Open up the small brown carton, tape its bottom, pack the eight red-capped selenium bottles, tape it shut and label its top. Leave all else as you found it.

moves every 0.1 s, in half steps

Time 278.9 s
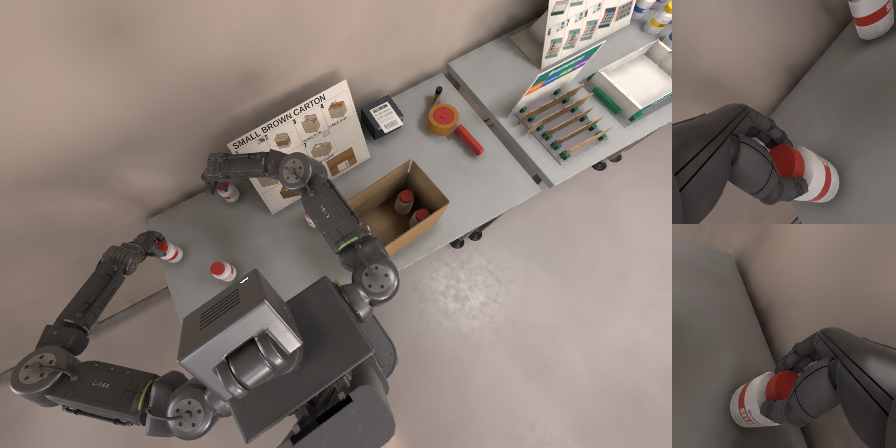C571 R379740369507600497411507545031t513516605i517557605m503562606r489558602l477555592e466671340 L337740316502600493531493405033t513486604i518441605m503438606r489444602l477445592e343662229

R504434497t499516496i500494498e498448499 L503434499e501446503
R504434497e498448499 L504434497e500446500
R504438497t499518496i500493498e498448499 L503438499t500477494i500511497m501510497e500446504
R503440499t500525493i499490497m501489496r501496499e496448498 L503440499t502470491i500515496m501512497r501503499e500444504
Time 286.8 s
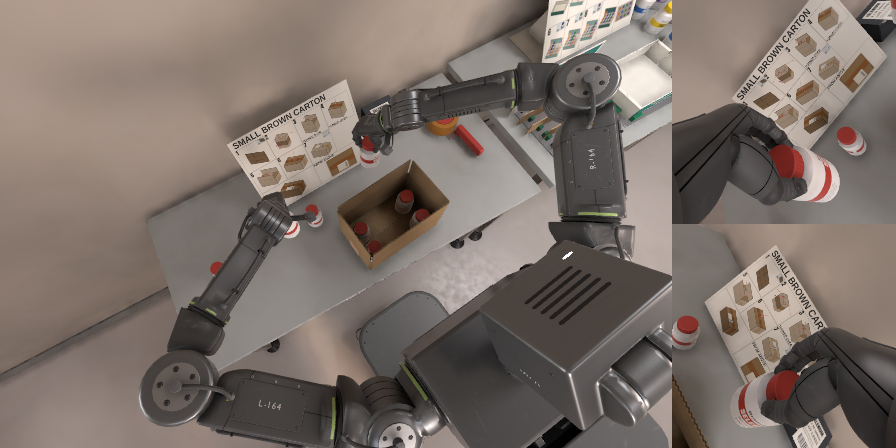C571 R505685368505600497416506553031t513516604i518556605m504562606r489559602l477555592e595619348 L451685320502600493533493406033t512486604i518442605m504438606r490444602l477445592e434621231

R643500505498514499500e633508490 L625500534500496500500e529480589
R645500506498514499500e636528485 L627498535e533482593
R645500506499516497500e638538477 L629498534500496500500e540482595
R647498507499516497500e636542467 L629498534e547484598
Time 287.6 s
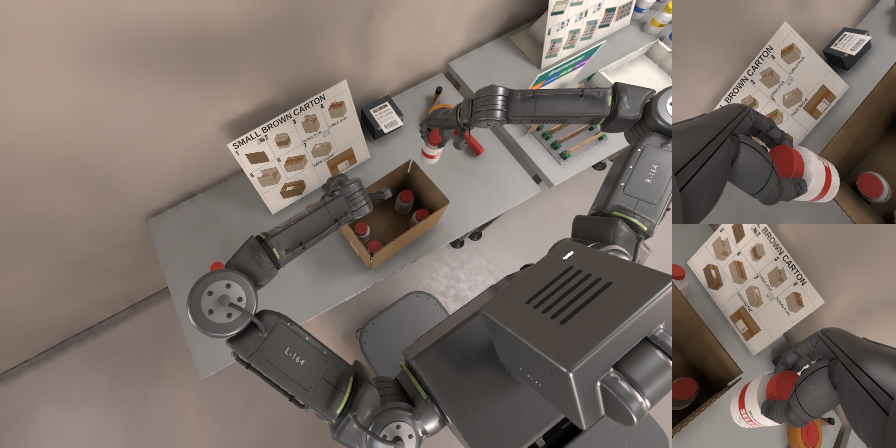C571 R551686371504600495425506566031t513516604i518556605m504562606r489559602l477555592e637629339 L492686332502600493537492407033t512486604i518442605m504438606r490444602l477445592e448616259

R645500506501514498500 L625498534503496499500
R645498506499514497500 L626498532502496501500
R637498504498514499500 L620498531t502473492r500502500
R601498503 L589498521
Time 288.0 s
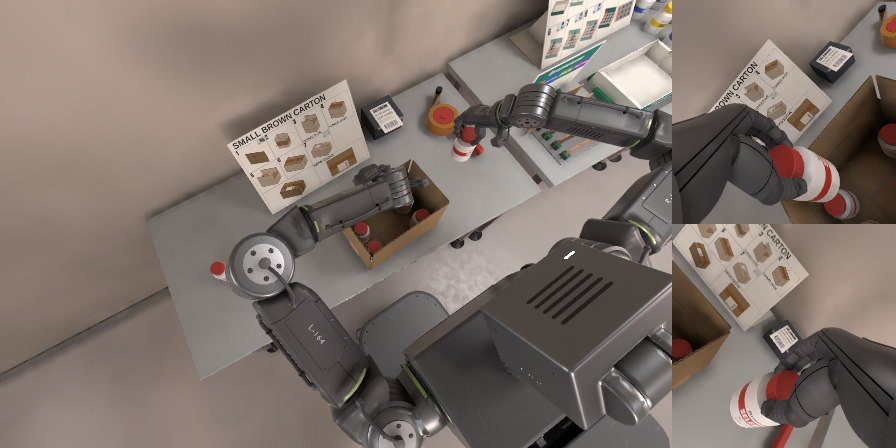C571 R570686372504600495430506571031t513516604i518556605m504562606r489559602l477555592e653640326 L509686336502600493539493408033t512485604i518442605m504438606r490443602l477445592e460615272

hold
L520498502
Rt501522494 L504498497501500498500r500504499
R500498496501502498500
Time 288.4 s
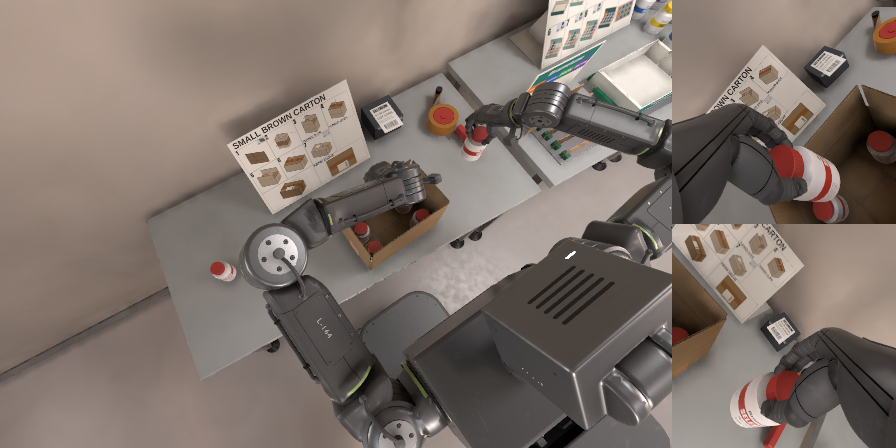C571 R577686372504600495431507573031t513516604i518556605m504562606r489559602l477555592e657644321 L515686338502600493539493408033t512485604i518442605m504438606r489444602l477445592e465616276

R502498496
L502498496
hold
hold
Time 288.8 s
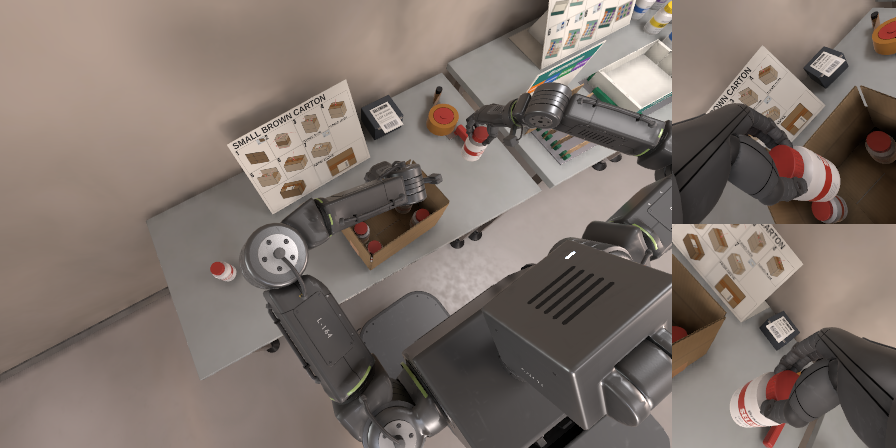C571 R578686372504600495432507573031t513516604i518556605m504562606r489558602l477555592e657644320 L516686338503600493539493408033t513485604i518442605m503438606r489444602l477445592e465616276

hold
R497496496 L496498495
R496496495 L493500496
R496496495
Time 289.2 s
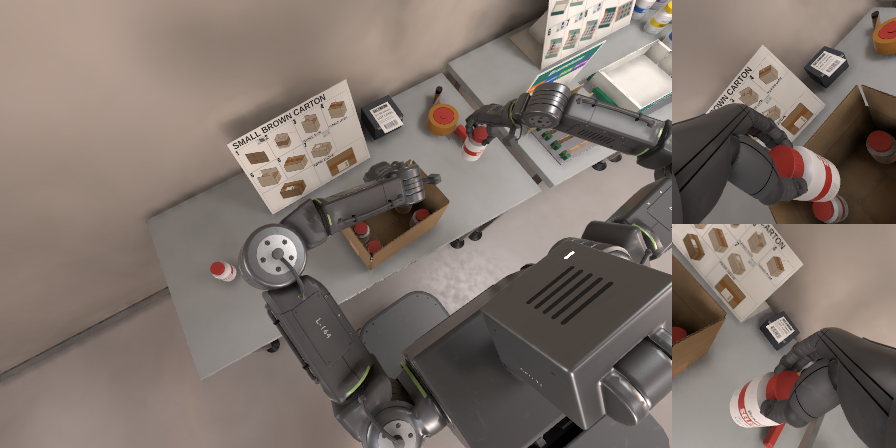C571 R577686372504600495432507573031t513516604i518556605m504562606r489558602l477555592e657644321 L515686338503600493539493408033t513485604i518442605m503438606r489444602l477445592e464616276

hold
L496498495
hold
hold
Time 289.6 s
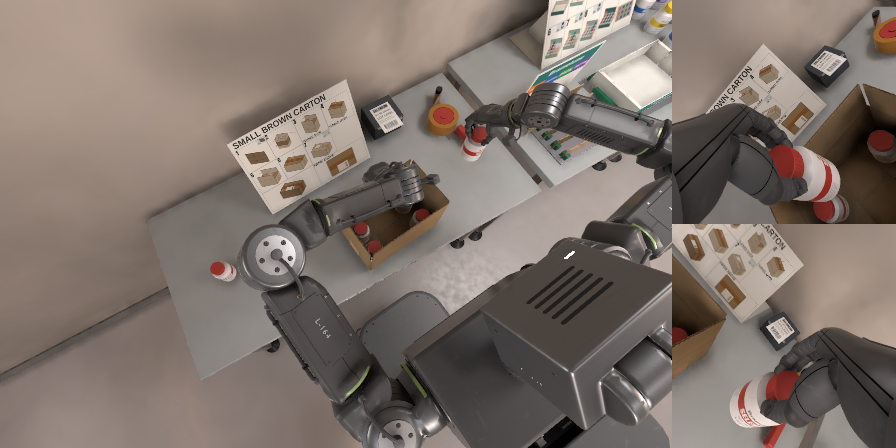C571 R577686372504600495432507573031t513516604i518556605m504562606r489558602l477555592e657643321 L515686338503600493539493408033t513485604i518442605m503438606r489444602l477445592e464616276

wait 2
L500498496500498500500
L498504495500496500500
L498534495e506512510
L496572495
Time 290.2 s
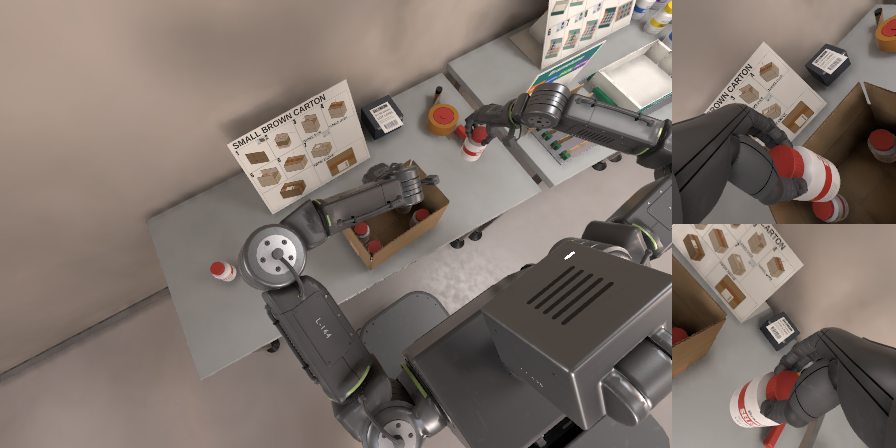C571 R577686372504600495432507573031t513516604i518556605m504562606r489558602l477555592e657643321 L514687338503600493540493409033t513485604i518442605m503438606r489444602l477445592e464617276

L495602497
L494618499
L494622499e508574527
L494624499e509584525
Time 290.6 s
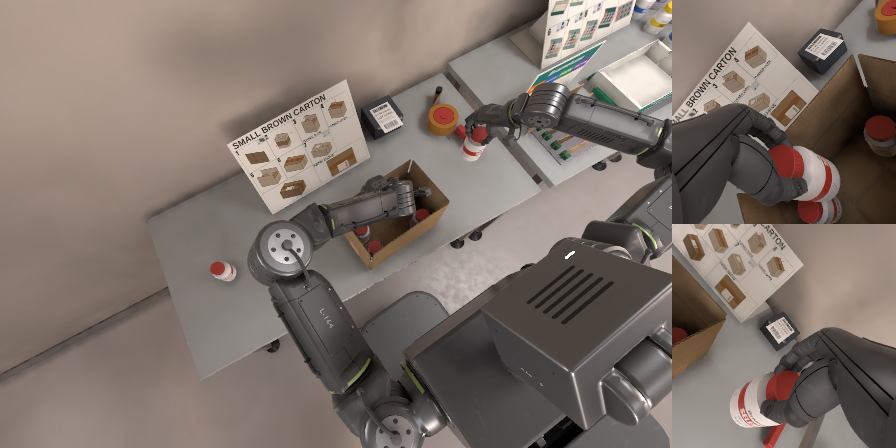C571 R577686372504600495432507573031t513516604i518556605m504562606r489558602l477555592e657643321 L513706338503600493540492409033t513485604i518442605m503438606r489444602l477445592e465626280

L495628497e500602516
Re500500500 L497632496e502618513
Rt500523494m500488495r501495498 L498636495t501473493r501504499e501634503
L498632495e505634496
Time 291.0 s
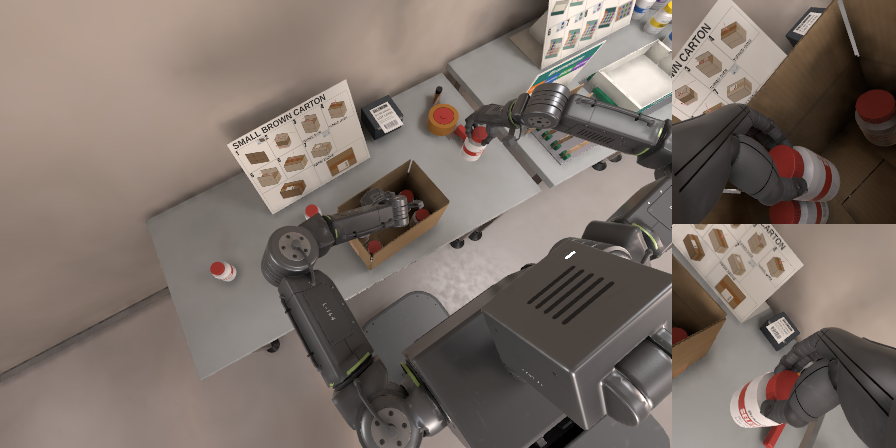C571 R577686372504600495432507573031t514516604i518556605m503562605r490558602l477555592e657643321 L513726338503600493540492409033t513485604i518442605m503438606r489444602l477445592e465642282

L498604495e505614491
L498572495e502584488
Rt499525493i499491497m501487495r500497499 L498544495
Ri499491498 L500528496
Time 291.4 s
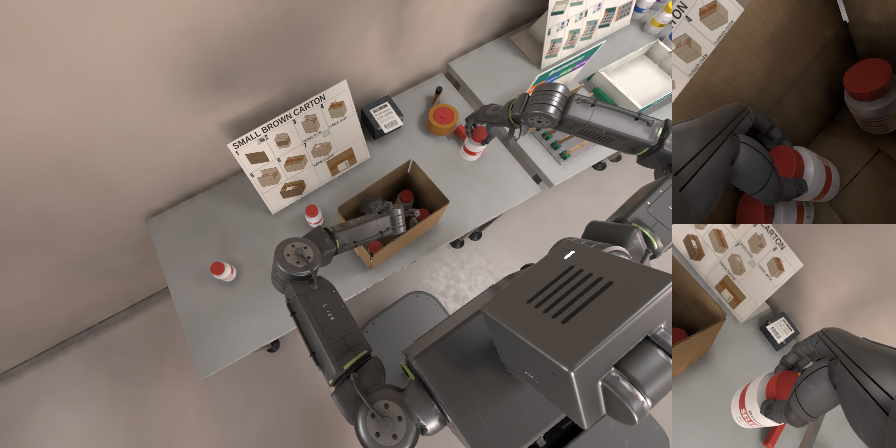C571 R577686372504600495432507573030t514516604i518556605m503562605r490558602l477555592e657643321 L513737338503600493540492409033t513486604i518442605m504438606r489444602l477445592e466657281

L499516497
Rt500526493
L499502497
Rt500525493
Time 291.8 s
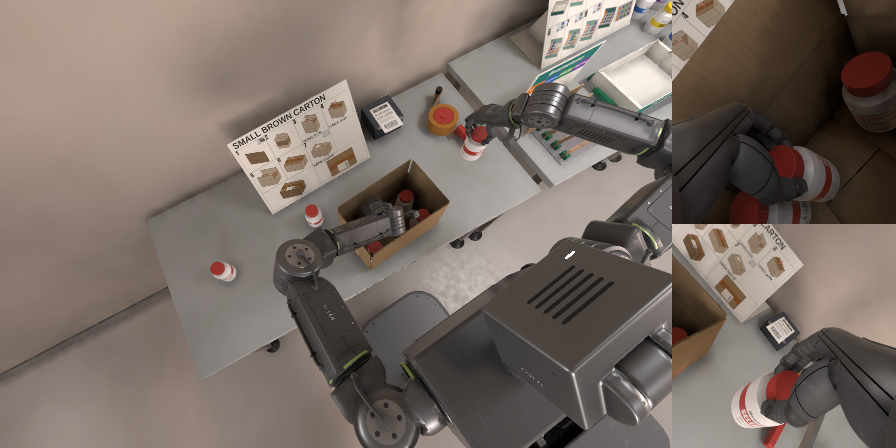C571 R577686372504600495432507573030t513516605i518556605m503562605r489558602l477555592e657643321 L513740338503600493540493409033t513486604i518442605m504438606r489444602l477445592e466659280

Rt500524494
Rt500523494i499492498m500488496
Rt500522495
Ri499493498
Rt499521495 L501498498
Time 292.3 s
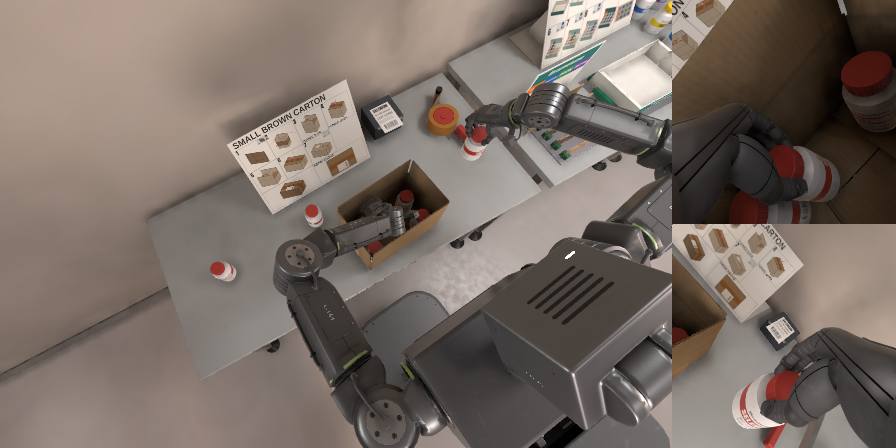C571 R577686372504600495432507573031t513516605i517556605m503562605r489558602l477555592e657643321 L513740338503600493540493409033t513486604i518442605m504438606r489444602l477445592e466659280

Ri500493498r501497499 L504498497
Rt499520495m501489496
Ri500494498
Rr501498499
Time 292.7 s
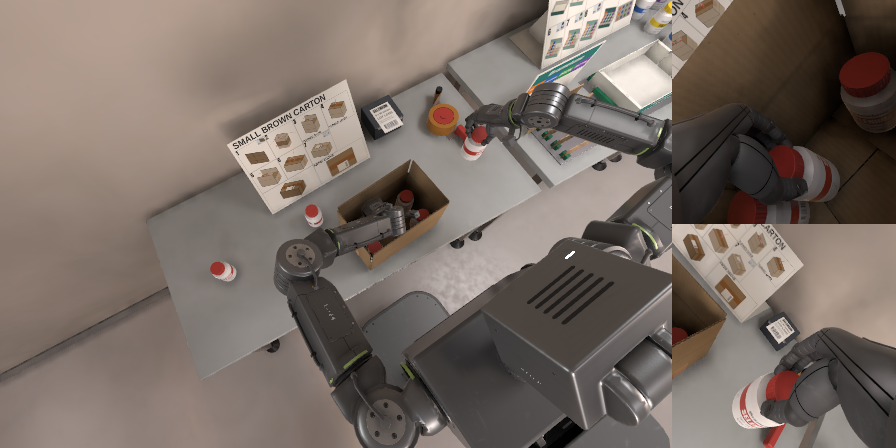C571 R577686372504600495432507573031t513516605i518556605m503562605r490558602l477555592e657643321 L513740338503600493540493409033t513486604i518442605m504438606r489444602l477445592e466659280

Rt499522494i499493498
Rt500524494i499492498m501488496
Rt500525493i499491498m501487496
Rt500526492i499490497 Lt500486497i499507498m500506498r500502499
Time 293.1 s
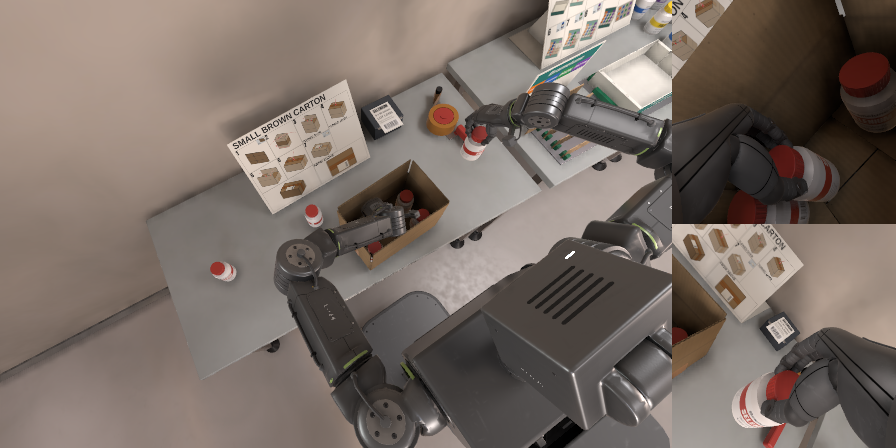C571 R577686372504600495432507573030t513516605i518556605m503562605r490559601l477555592e657643321 L513740338503600493540493409033t513486604i517442605m503438606r489444602l477445592e466659280

Lt500501500i500501500m500501500r500501500
Rt500525493 Li500499500m500499500r500499500l500499500
Rt500524493i500491497 Lt500501500i500498500m500498500r500498500l500498500
Lt500501500i500497500m500497500r500497500l500497500
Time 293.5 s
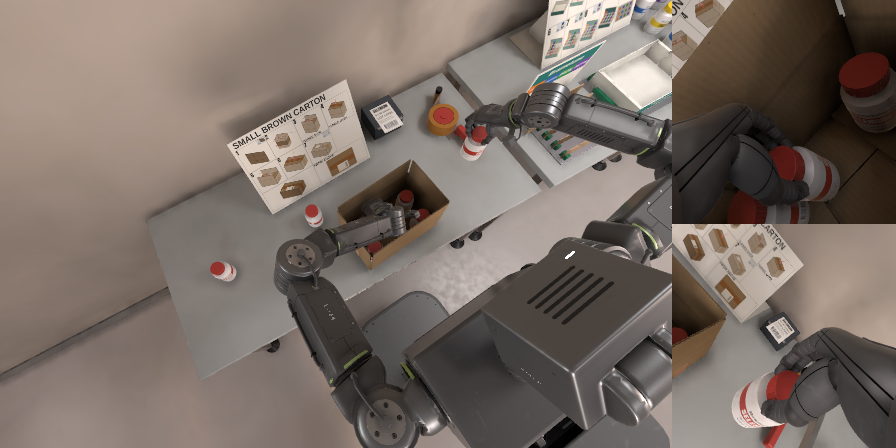C571 R577686372504600495432507573030t513516605i518556605m503562605r490559601l477555592e657643321 L513740338503600493540493409038t513489605i517440605m503437606r489443602l477444592e466659280

Rt500523494i500492498 Lt500502500i500497500m500497500r500497500l500496500
Lt500506500i500491500m500492500r500489500l500487500
Rt500522494 Lt500504500m500494500r500489500l500487500
Rm500488496 Lt500502500r500490500l501491500
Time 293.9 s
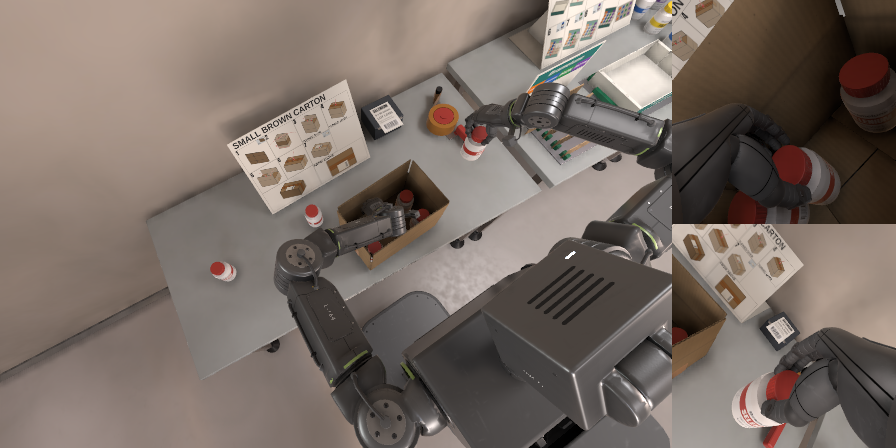C571 R577686372504600495432507573030t513516605i518556605m503562605r490559601l477555592e657643321 L513740338503600493540493409050t512493605i517431605m503430606r489432602l476431592e466659280

Rr500498500 Lt500499500l500495499
Li500499500
Lm500500499l500498500
hold
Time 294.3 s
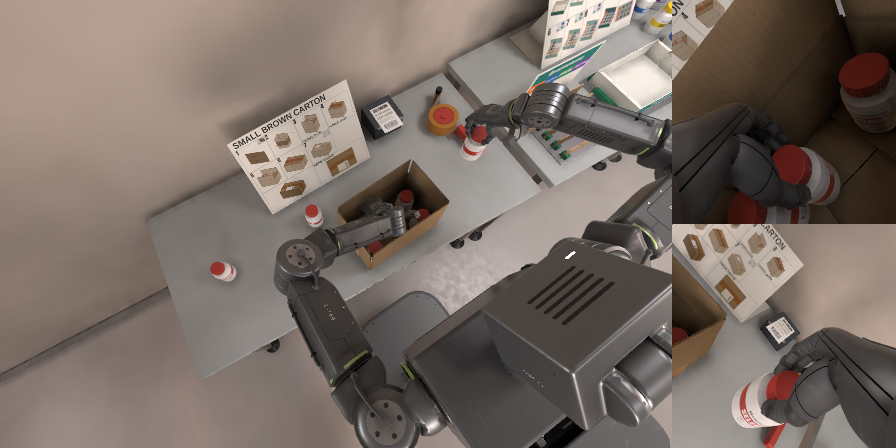C571 R577686372504600495432507573030t513516605i518556605m503562605r490559602l477555592e657643321 L513740338503600493540493409050t512492605i517430605m503430605r489429602l477427592e466659280

hold
L499470497m500499500
Rt501521495i499493498r500497499 L499438497t500502500i500497500m500496500r500497500l500498500
L496404495t500506500i500493500m500491500r500494500l500497499
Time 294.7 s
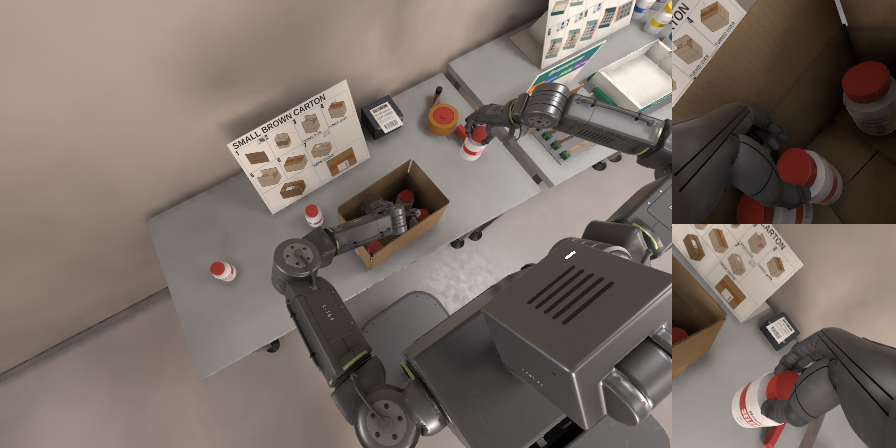C571 R577686372504600495432507573030t513516605i518556605m503562605r489559602l477555592e657643321 L513735338503600493541493409052t512493605i517428605m503429605r489428602l477426592e465657280

L490384492m500491500l500496499e473424495
L481374485m500491500l500497499
L472372476m500494500e458408477
Rt500522494i499492498 L458376464e457396465
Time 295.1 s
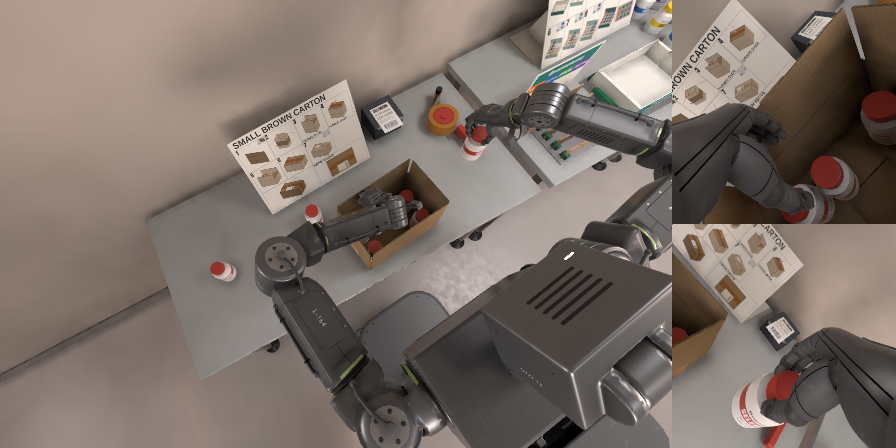C571 R577686372504600495432507573030t513516605i518556605m503562605r489559602l477555592e657644321 L511717336503600494540493409064t512498605i517423605m504420605r489423602l477422591e460646278

R493498492 L447384451e457378454
R465498476 L433400439m500503500e454378438
R432496458t500524493i500491497m502487495 L425412429m500504500e444396419
R404496443500498500500 L415428422e438426405
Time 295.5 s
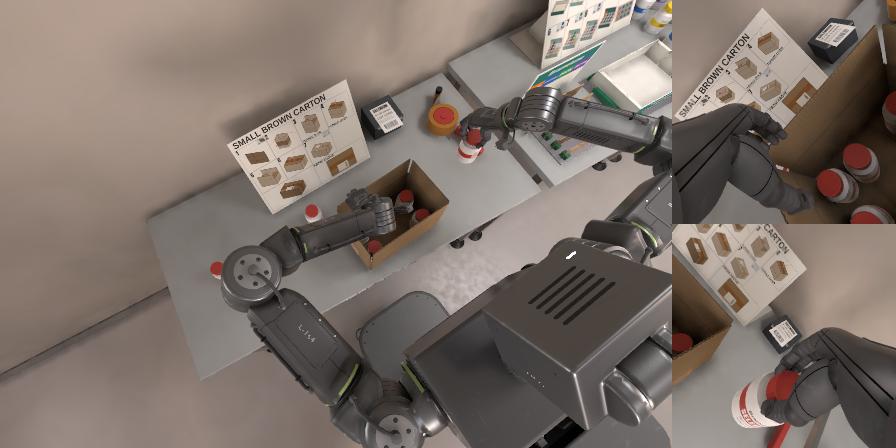C571 R573686370504600495432507573030t513516605i518556605m503562605r489559602l477555592e655642323 L503703329503600494540494409063t512498605i517423605m504421605r489423602l476422591e452628270

R388496434 L408440418m500502500e431448389
R383498431t500525493i499491498 L402456412e431468380
R383498431t501527492i499490497 L401466410
R384498430m500486495 L400478407
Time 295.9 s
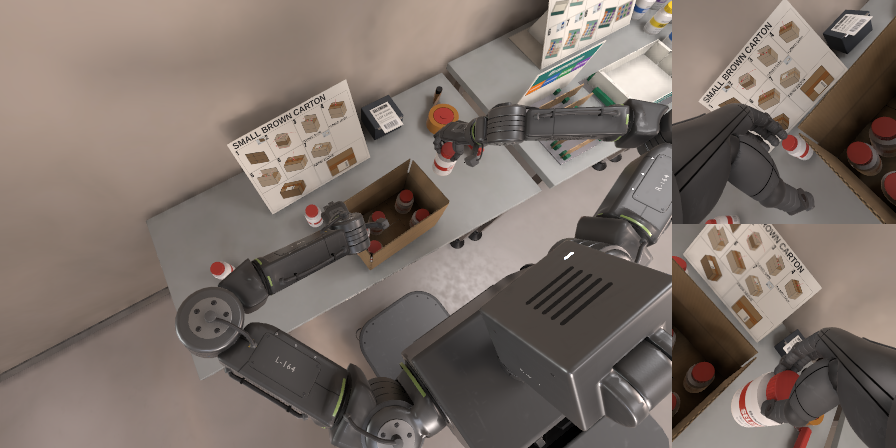C571 R556686361505600495432507573030t513516605i518556605m504562605r489559602l477555592e645634334 L488695317503600494540493409063t512498605i517423605m504423605r489423602l476422591e442622253

R384498430t501526492i499490497 L400488407
R384498430e372448560 L399496406
R384498430e365450552 L402502412
R383498431500498500500t500524493i499491498m501487496e358456543 L429504434
